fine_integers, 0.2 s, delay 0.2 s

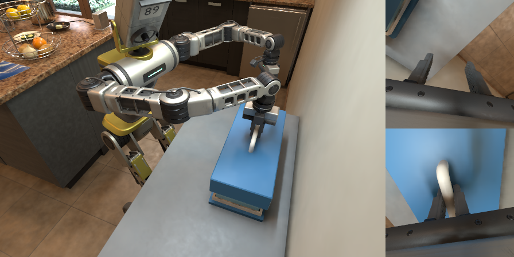R 508 91 172, 0 0 -100, 96 27 0, 15. L 395 415 166, 0 0 -100, -71 70 0, 60. Base. Camera 698 -541 767, -44 59 -68, 80 60 0
50776,9108,17156,18924,25018,14,1536,39538,41524,16563,-12170,28962,-20,6009,0,0,0

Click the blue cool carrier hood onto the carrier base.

50762,9211,13287,18910,25072,3,0,39552,41495,16590,-12170,28953,-23,6009,-1,2,-3
